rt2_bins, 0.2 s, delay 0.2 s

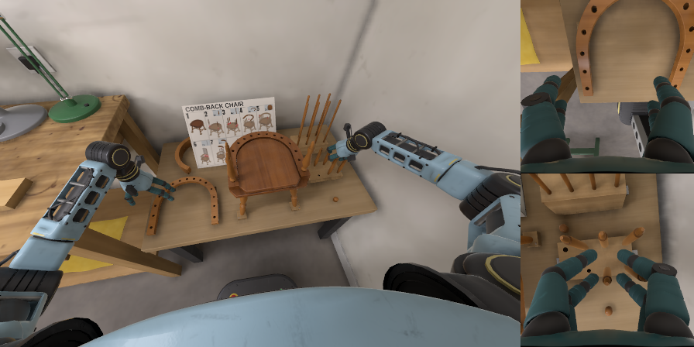R 577 -407 149, 43 -2 -90, -6 -100 0, 24, tips 19 -20 131, 19 20 131, -19 20 131, -19 -20 131. L 475 332 160, 0 0 -100, 0 -100 0, 112, tips 19 66 131, 19 -66 131, -19 -66 131, -19 66 131. Base. Head -8 54. Camera 126 -11 717, 58 -8 -81, -14 -99 0

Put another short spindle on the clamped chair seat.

0 128 128 128 128 128 128 223 128 133 128 128 125 129 128 124 128 128 132 128 128 128 128 128 128 128 0 128 128 128 128 128 128 128 128 128 128 128 128 128 128 128 128 128
